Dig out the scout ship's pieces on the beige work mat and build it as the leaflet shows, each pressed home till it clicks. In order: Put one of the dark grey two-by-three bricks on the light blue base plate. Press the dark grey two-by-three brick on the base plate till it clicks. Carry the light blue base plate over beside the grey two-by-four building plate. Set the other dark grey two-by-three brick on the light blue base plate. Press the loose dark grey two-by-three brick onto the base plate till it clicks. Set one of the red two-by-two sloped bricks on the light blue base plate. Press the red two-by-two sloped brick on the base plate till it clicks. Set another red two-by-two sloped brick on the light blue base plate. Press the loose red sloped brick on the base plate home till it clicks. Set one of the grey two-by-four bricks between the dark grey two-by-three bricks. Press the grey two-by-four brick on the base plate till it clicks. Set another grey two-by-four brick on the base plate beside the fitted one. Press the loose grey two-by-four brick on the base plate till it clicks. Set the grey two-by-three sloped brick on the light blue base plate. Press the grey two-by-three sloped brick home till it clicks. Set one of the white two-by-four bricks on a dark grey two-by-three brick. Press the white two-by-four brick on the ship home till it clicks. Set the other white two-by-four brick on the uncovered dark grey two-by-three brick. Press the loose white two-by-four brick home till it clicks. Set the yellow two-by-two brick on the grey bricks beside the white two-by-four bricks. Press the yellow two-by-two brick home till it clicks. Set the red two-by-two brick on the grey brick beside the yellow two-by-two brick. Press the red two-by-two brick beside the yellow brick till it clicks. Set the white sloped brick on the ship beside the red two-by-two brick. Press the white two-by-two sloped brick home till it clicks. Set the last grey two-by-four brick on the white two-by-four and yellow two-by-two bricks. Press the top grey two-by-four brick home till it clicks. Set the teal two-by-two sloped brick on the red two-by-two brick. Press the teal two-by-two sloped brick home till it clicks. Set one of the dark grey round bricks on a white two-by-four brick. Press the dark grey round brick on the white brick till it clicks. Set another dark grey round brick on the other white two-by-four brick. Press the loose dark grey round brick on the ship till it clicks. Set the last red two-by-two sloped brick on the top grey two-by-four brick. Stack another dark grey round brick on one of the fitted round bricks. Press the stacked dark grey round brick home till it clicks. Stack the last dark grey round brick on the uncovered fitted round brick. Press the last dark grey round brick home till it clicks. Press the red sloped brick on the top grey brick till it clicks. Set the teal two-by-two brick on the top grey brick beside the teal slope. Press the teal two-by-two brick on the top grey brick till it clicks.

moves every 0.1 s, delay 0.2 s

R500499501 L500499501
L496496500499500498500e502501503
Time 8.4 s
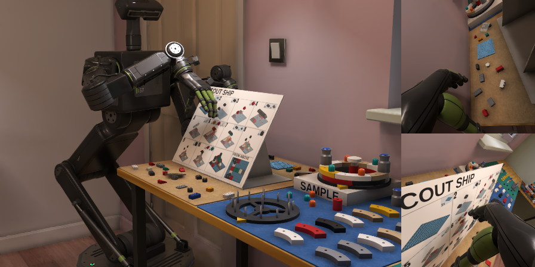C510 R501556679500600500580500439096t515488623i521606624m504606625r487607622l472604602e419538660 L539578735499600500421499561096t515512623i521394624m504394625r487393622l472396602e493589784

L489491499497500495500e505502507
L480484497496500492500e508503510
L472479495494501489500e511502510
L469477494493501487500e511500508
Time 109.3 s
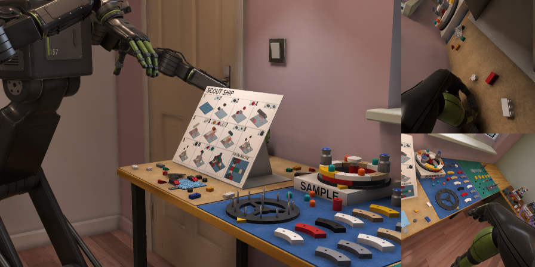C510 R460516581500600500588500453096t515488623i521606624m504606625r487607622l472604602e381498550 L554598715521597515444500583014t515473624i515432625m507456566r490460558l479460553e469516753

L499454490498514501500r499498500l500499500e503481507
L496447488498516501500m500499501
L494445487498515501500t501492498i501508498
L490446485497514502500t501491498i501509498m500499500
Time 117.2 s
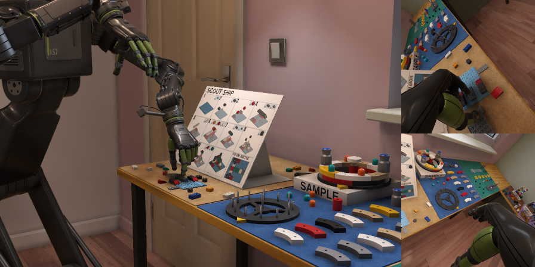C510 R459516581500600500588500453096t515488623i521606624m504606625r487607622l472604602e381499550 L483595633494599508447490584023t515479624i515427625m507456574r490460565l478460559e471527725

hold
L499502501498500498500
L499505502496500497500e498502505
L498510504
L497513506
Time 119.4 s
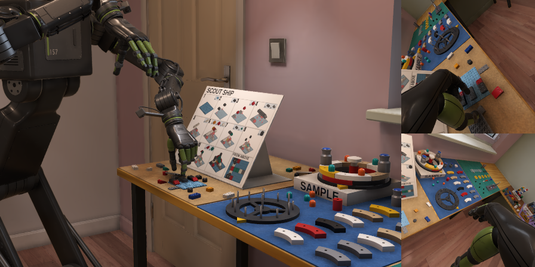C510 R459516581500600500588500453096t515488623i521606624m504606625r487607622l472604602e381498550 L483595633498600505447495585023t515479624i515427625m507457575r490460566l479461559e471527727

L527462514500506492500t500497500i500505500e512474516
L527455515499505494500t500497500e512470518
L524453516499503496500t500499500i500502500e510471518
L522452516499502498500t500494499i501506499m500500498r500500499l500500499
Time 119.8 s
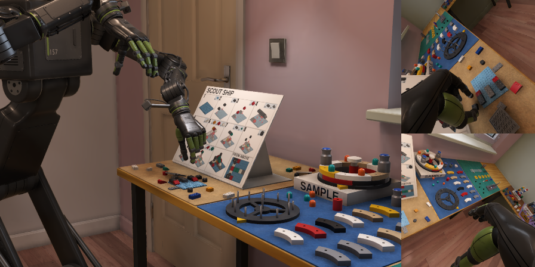C510 R459516581500600500588500453096t515488623i521606624m504606625r487607622l472604602e381498550 L494582638510599504454501589015t515475624i515433625m507457575r490460566l479461559e475517734

L520451517499502500500t500499500i500503500m499500500r499500500l500501500
L520451518499502502500t500494499i501507498m500500498r500500499l500500499
L520452520499501502500t499501501i499497501m500500501r500500501l500500501
L522453521499501503500
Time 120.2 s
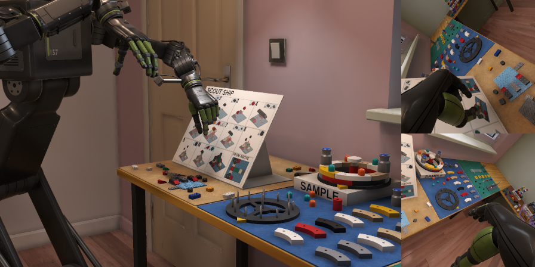C510 R459516581500600500588500453096t515488623i521606624m504606625r487607622l472604602e381499550 L504562645512599502457503590009t516471624i516437625m506457574r490460565l479461559e478506743

L523454523499502503500i499495501
L524457526499502503500t500501500
L526461528499503504500
L529467532500504504500e498486509
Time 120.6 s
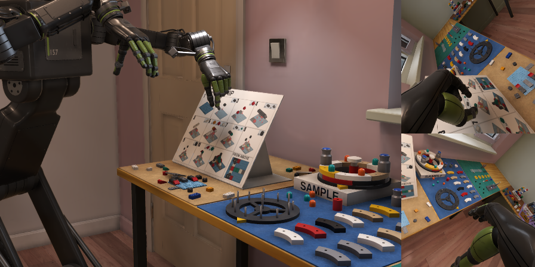C510 R459516581500600500588500453096t515488623i521606624m504606625r487607622l472604602e381499550 L515541654509600500459503591011t515472625i515435626m507457574r490460566l479461560e477496750

L532474535500504503500e497488509
L533486538500504501500
L534498540501505499500
L532510540502505498500
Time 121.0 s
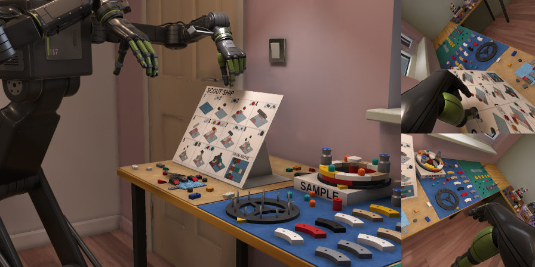C510 R459516581500600500588500453096t515488623i521606624m504606625r487607622l472604602e381498550 L528529669504600499463503593012t515472624i515434625m507457574r490460566l479461560e475492754

L530519537502505496500
L527528535502503494500
L524533534502502493500
L520537532503500493500
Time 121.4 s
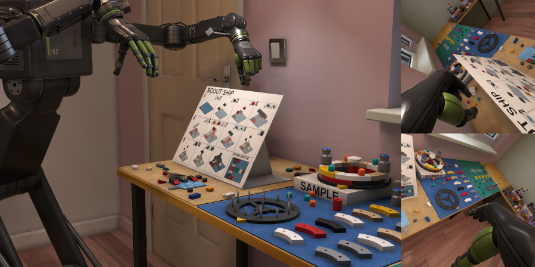C510 R459516581500600500588500453096t515488623i521606624m504606625r487607622l472604602e381498550 L542535686508600501470502595012t515472624i515434625m507457574r490460566l479461560e474495756

L518540530503499492500e496512504
L515542528503497491500e495510506
L513543527503495490500
L510544527503492490500
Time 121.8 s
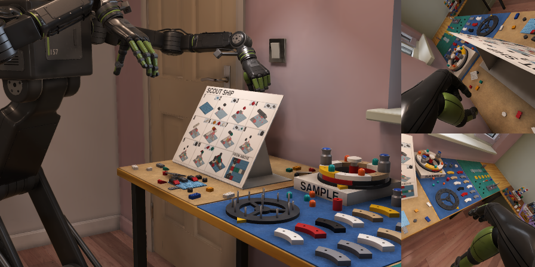C510 R459516581500600500588500453096t515488623i521606624m504606625r487607622l472604602e381499550 L551552701518598505470501595012t515472624i515434625m507457574r490460566l479461560e472500759

L507545526504490490500
L504543524505487490500
L502540522505485490500
L499534519505485491500
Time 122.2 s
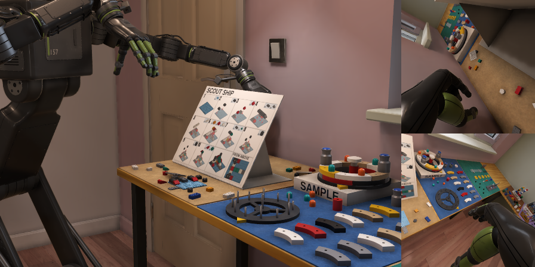C510 R459516581500600500588500453096t515488623i521606624m504606625r487607622l472604602e381498550 L556572713531594514458500591012t515472624i515434625m507457574r490460566l479461560e468506762

L497527515505486493500
L496522513504486494500
L495520512504485494500
L494518511505483494500
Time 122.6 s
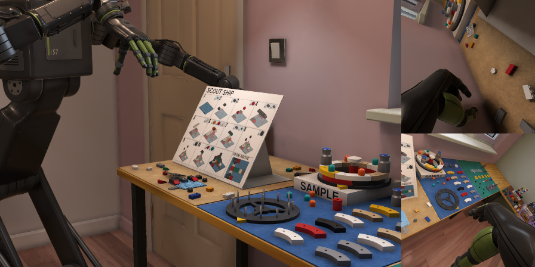C510 R459516581500600500588500453096t515488623i521606624m504606625r487607622l472604602e381498550 L556586722536589528439500580012t515472624i515434625m507457574r490460566l479461560e466510763

L493515510506482495500
L494510509505484495500
L495506506503488496500
L496503503502493498500
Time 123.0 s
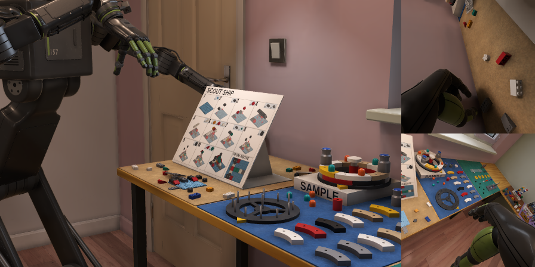C510 R459516581500600500588500453096t515488623i521606624m504606625r487607622l472604602e381499550 L553595727534584543422499563012t515472624i515434625m507457574r490460566l479461560e463519761

hold
hold
hold
hold
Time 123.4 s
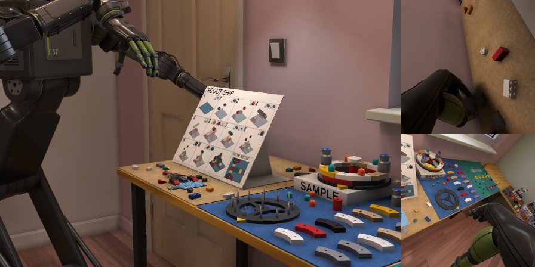C510 R459516581500600500588500453096t515488623i521606624m504606625r487607622l472604602e381498550 L552596728532582548417500556012t515472624i515434625m507457574r490460566l479461560e462521760

hold
L498498499
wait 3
L498501498
L497504497
L497507498500501500500
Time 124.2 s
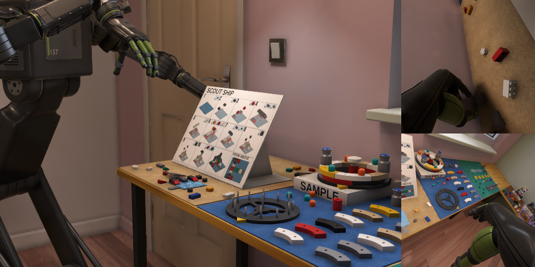C510 R459516581500600500588500453096t515488623i521606624m504606625r487607622l472604602e381498550 L552596728532582548417500556012t515472624i515434625m507457574r490460566l479461560e462521760

L498509500
L499508500
L499506500
L499503500
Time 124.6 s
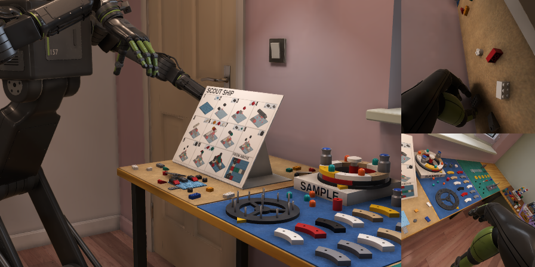C510 R459516581500600500588500453096t515488623i521606624m504606625r487607622l472604602e381499550 L551600727532582548417500556012t515472624i515434625m507457574r490460566l479461560e462523758

hold
hold
hold
Lt501495500i501505500
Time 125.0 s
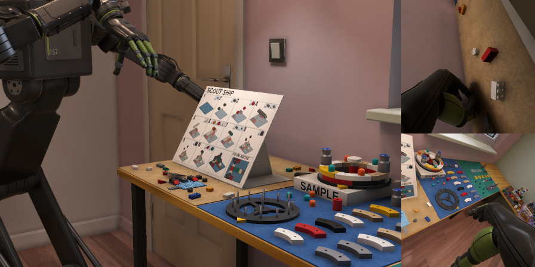C510 R459516581500600500588500453096t515488623i521606624m504606625r487607622l472604602e381498550 L551601727532582548417500556012t514472624i515435625m507457574r490460566l479461560e462524758

hold
L498499500t501495500
Lt500495500i500506500
Lt500496500i500506500
Lt500501500i500504500
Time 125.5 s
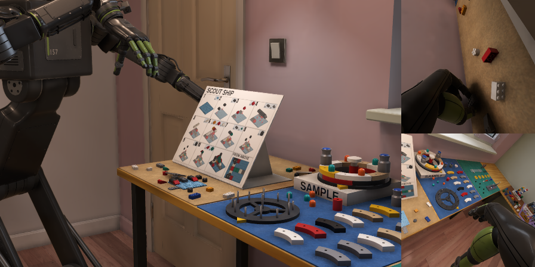C510 R459516581500600500588500453096t515488623i521606624m504606625r487607622l472604602e381499550 L551601727532582547417500556005t515467624i515438626m507457574r490460566l479461560e462523758

L499500501t501495498i501507497m500500499r500500499l500500499
Lt501489496i502511495m500500497r500500497l500500497
Lt502484495i503514494l501500497
Lm500500497r500500497
